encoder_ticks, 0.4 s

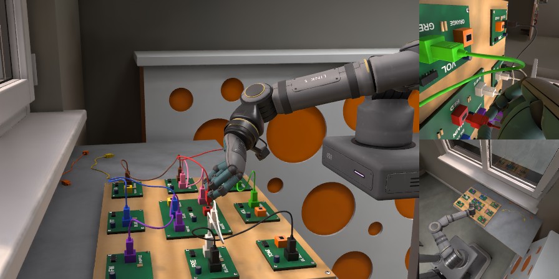R joints -81 77 -78 108 -40 -65 27, 545 263 861, 72 -1 -69, -2 100 -3, 3, tips 14 27 90, 15 49 92, 6 38 53. Torso joints 510. Base. Camera 672 1029 1133, -17 -96 -22, -98 17 -1
1123,2930,1165,3272,1590,1306,2351,3,14,27,90,15,49,92,6,38,53,510,0,0,2048

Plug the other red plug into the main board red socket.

1125,2926,1190,3289,1654,1313,2336,0,14,31,89,16,44,90,6,38,53,510,0,0,2048
